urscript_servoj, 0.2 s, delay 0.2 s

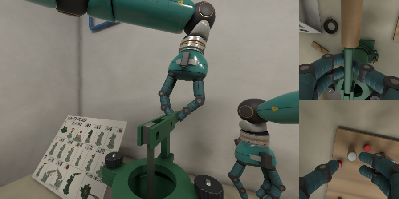R joints 87 28 -79 53 -92 78 -64, 586 -100 91, 0 0 -100, 26 -96 0, 30, tips 0 -24 145, 12 23 147, -12 23 147. L joints 121 41 -97 84 -61 94 -31, 450 88 324, -13 20 -97, -6 -98 -20, 5, tips 0 11 145, 12 -11 146, -12 -11 146. Torso joints 480. Base. Head 25 0. Camera 190 38 357, 91 42 0, 42 -91 0
servoj([1.5115, 0.4911, -1.3796, 0.9170, -1.6034, 1.3584, -1.1089]) # right
rq_move(195) # right
set_thumb([0.000, -0.024, 0.145]) # right
set_index([0.012, 0.023, 0.147]) # right
set_middle([-0.012, 0.023, 0.147]) # right
servoj([2.1162, 0.7240, -1.6851, 1.4685, -1.0563, 1.6404, -0.5367]) # left
rq_move(245) # left
set_thumb([0.000, 0.011, 0.145]) # left
set_index([0.012, -0.011, 0.146]) # left
set_middle([-0.012, -0.011, 0.146]) # left
set_torso([0.480])
set_base([0.000, 0.000, 0.0000])
set_head([0.4349, -0.0006])

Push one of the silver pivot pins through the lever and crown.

servoj([1.5056, 0.4909, -1.3817, 0.9180, -1.6070, 1.3492, -1.1055]) # right
set_thumb([0.000, -0.024, 0.146]) # right
servoj([2.1170, 0.7240, -1.6844, 1.4679, -1.0559, 1.6413, -0.5358]) # left
rq_move(255) # left
set_thumb([0.000, -0.017, 0.127]) # left
set_index([0.012, 0.014, 0.132]) # left
set_middle([-0.012, 0.012, 0.135]) # left
set_base([0.000, 0.000, -0.0001])
set_head([0.4337, 0.0011])
